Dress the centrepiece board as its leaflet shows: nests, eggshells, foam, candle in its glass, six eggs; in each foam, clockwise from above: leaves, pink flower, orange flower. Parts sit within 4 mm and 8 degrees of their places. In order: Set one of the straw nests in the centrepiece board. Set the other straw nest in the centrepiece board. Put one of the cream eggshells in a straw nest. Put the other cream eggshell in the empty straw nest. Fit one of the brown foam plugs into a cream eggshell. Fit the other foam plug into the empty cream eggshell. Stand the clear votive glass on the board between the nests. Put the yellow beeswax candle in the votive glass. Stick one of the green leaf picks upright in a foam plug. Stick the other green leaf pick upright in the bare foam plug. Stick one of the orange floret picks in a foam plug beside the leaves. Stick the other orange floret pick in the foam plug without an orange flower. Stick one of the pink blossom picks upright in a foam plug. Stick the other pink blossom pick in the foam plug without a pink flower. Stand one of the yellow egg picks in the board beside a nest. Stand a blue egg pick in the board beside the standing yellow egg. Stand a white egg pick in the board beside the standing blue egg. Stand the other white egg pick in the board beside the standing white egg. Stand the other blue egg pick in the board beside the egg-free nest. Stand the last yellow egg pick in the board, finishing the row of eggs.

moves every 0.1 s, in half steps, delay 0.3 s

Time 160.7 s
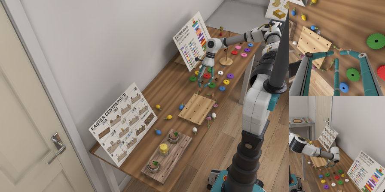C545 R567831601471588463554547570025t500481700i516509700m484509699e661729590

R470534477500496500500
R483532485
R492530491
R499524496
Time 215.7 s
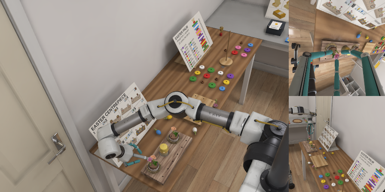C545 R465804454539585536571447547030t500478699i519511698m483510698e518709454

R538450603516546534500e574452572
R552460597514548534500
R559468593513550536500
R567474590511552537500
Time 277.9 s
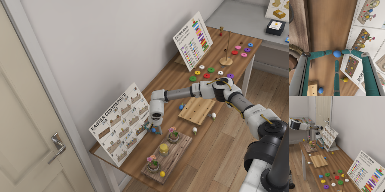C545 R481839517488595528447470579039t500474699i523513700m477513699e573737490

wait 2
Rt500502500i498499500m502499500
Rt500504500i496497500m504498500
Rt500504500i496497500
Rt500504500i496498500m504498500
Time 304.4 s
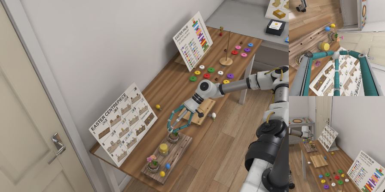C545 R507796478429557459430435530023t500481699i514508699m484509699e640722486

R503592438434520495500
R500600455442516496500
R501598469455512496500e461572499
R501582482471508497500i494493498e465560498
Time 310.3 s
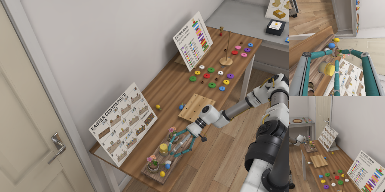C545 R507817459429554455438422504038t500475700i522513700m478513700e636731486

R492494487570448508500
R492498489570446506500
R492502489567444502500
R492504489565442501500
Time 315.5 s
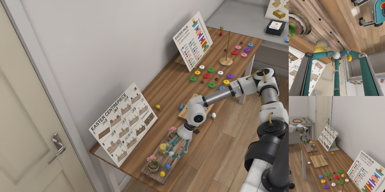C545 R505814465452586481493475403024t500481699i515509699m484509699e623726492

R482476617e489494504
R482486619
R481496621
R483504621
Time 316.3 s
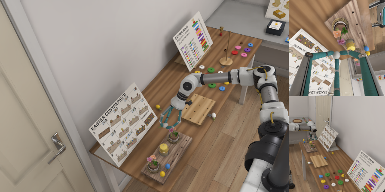C545 R498806506452586480493474404024t500481699i515509699m484509699e616726493

R489592567i494496498m507496498
R493604552t500505499i494495498
R496604535t500506498i493494497m509495497
R498596525t500505499i494495498m507495498
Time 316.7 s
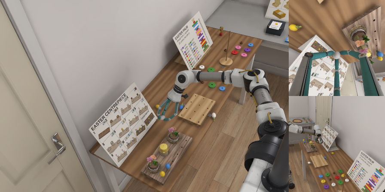C545 R496816522453586480493474404024t500482699i515509699m484509700e605733493

R498576513i494496498m506496498
R499554504t500504499i495497498m505496498
R500528500
hold
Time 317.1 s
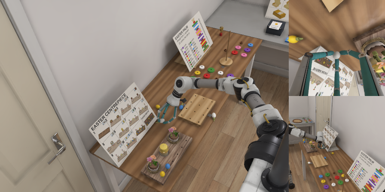C545 R495836529453586480493474404023t500481699i515508699m485509700e597743491

hold
hold
hold
hold
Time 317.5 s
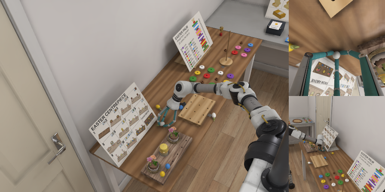C545 R495840530452586481493475404024t500481699i515508699m484509700e595745490

hold
Rt500502499i498498499m503498499
Rt500500499i500500501m501500500
Rt500499500i501501500m499500500
Rt500498500i501501500m498501500
Rt500498501i502501500m498501500
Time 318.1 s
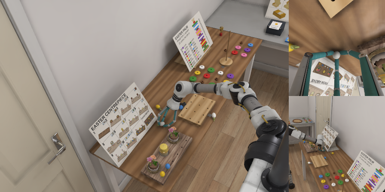C545 R495840530452586481492475404025t500481699i516509699m484509700e595745490

Rt500497500i503501500m497501500
Rt500496500i505503500m495503500
Rt500496500
hold
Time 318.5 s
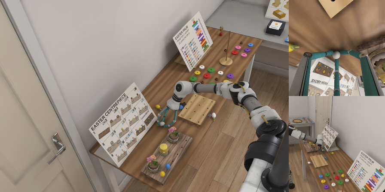C545 R495840530452586481492475404031t500478699i518510699m481510700e595745490

Ri502502501
R502492498t500498501i502502501
R504484497
R508472499
R510460500i500499500
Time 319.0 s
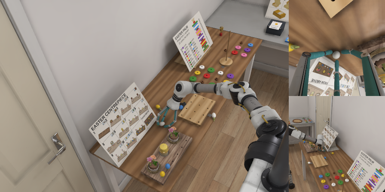C545 R495840530452586481492475404038t500475699i521513699m478513700e595745490

R510456500t500501500
R508462501
R506474499
R504484497
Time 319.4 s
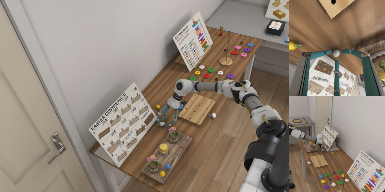C545 R496836530452586481492475404040t500473700i523513700m478513700e598742491

hold
hold
hold
R500482498504494499500
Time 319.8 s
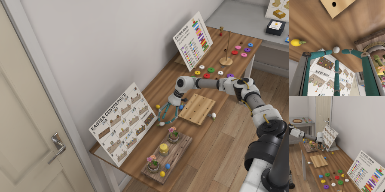C545 R497832530452586481492475404039t500474700i523513700m478513700e600740492

R499466496510484496500
R499450496517466491500
R499448494522450488500
R492460491524444486500
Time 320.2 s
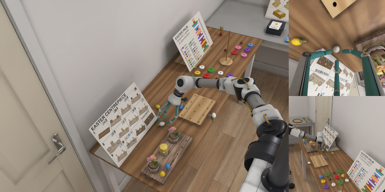C545 R497829530454587481498478402039t500474700i523513700m478513700e600739492

R488482488522446486500
R485506486515464491500
R488522488507482495500
R494520491
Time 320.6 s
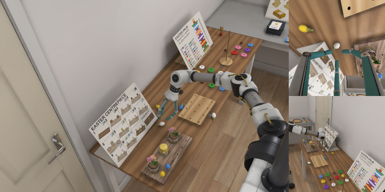C545 R497824529468593481528490405039t500474700i523513700m478513700e593734493

R497508494500498500500
hold
hold
hold
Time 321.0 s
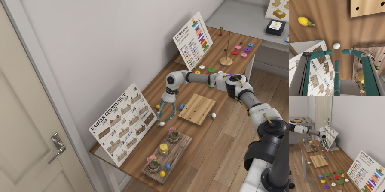C545 R496827529470593481533492406039t500474700i523513700m478513700e589735493

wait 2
R507514503
R512530510
R512544512
R508544509
R500540500
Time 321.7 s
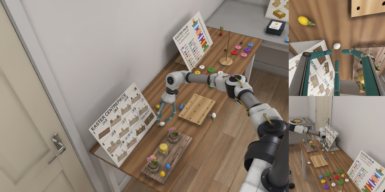C545 R496829529470593481533491406039t500474700i523513700m478513700e588737492

R495534495
R493524493
R495514493
R497506494
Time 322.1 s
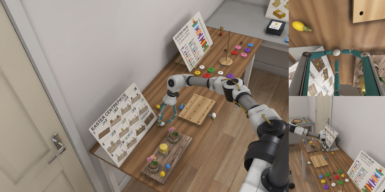C545 R497837531470593481533491406039t500474700i523513700m478513700e585741491

hold
hold
hold
R501496496t500504500i497498500m503498500
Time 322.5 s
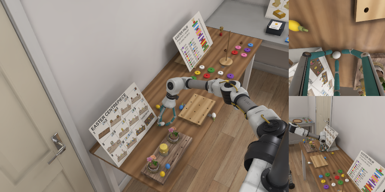C545 R496840530470593481533491406039t500474700i523513700m478513700e584742490

Rt500506500i495497500m505497500
Rt500506500i495497500
Rt500506500i495497500m505497500
Rt500506500i495497500m505497500
Rt500502499i498499499m502499499
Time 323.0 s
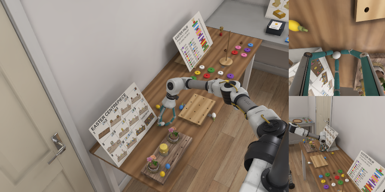C545 R496840530470593481533492406028t500480700i518510700m482510700e584742490

Rt500505498i493496497m507496497
Rt500509496i488493495m512493495
Rt500509497
R501488496
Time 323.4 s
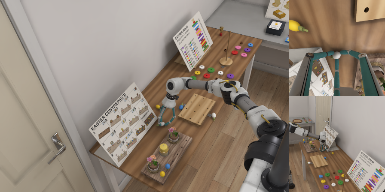C545 R496840530470593481533492406026t500482700i517509700m483510700e584742490

R501478496
R502466498
R502462498
R501466496
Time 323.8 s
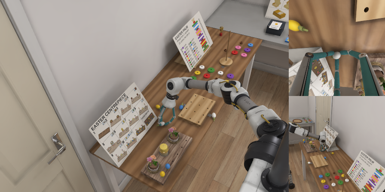C545 R496838530470593481533492406024t500483699i516509699m484510699e585742490

R501472496
R501482496
hold
hold
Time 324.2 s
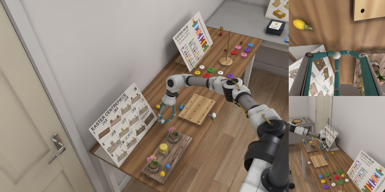C545 R496833530470593481533492406024t500483699i516509699m484510699e587739491

hold
R501478494500502498500e498490502
R503456491498506498500e509478506
R503426483489518498500e520464511
R506406475481530497500
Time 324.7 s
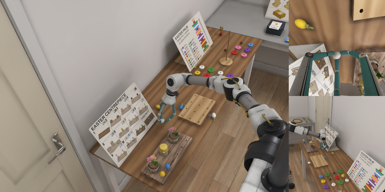C545 R496831530470594481532491406024t500483699i516509699m484510699e587738492

R507392468473542495500
R508390462468550491500
R510398452463554488500
R512410441461558487500
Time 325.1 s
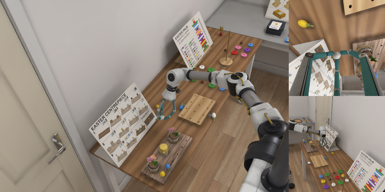C545 R496815526468592476513479403024t500483699i516509699m484510699e593731494

R514428429459560485500
R514442420456562483500
R515460412454560482500
R516474408452560480500
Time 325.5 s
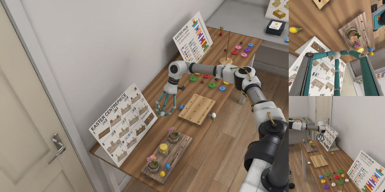C545 R498801517465588468481460410024t500483699i516509699m484510699e601725495

R518486405451560478500
R518492405451560474500
R518498405450558472500
R516504406450556472500
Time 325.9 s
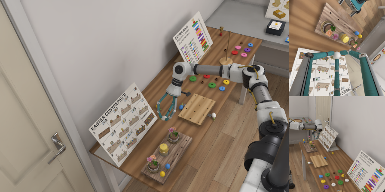C545 R501795498461581457442442443024t500483699i516509699m484510699e610724494

R518512403450554470500
R518520403452552470500t500507498i489495496m510492496
R518532405452550468500
R517548410452546468500
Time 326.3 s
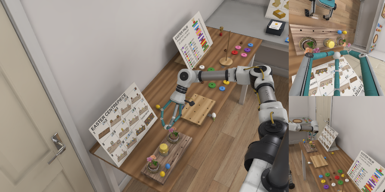C545 R503795483458575448421442480024t500483699i516509699m484510699e617725493

R514570420454542470500t500506499i492495498m510495497
R513590435458538471500t500505499i494496499m509496498
R508598452465532474500e487536496
R507598468472526479500m508495497e481536497
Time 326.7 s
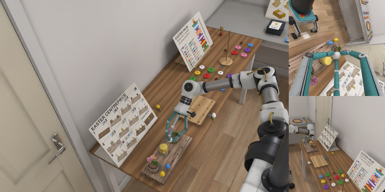C545 R506805465456566439411462524024t500482699i516509699m483509699e621728492

R503580481483516487500
R503562491493508493500
R501534496
hold
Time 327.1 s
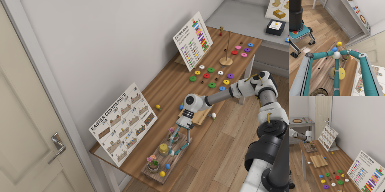C545 R507821460455561435412479542024t500482699i516509700m484509699e618734491

hold
hold
hold
hold
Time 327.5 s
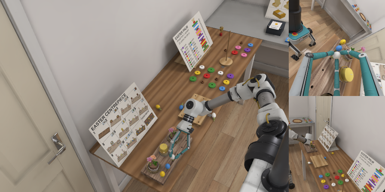C545 R507825460455561435412479542024t500482699i516509700m484509699e617736491

hold
hold
hold
R500498498
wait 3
R502500500
R505502503
R504504501
R500506498
R497506496
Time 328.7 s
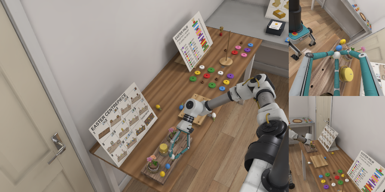C545 R507825461455561435412479542024t500482699i516509700m484509699e617736491

R495508495
R497508496i493495498m507496498
R499510496
R502510498
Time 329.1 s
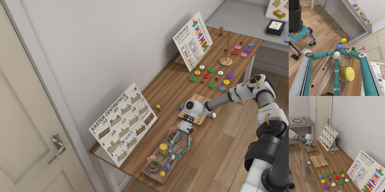C545 R507827461455561435412479542024t500482699i516509700m484509699e616737491

R502510498
R502508498
R502506498
hold
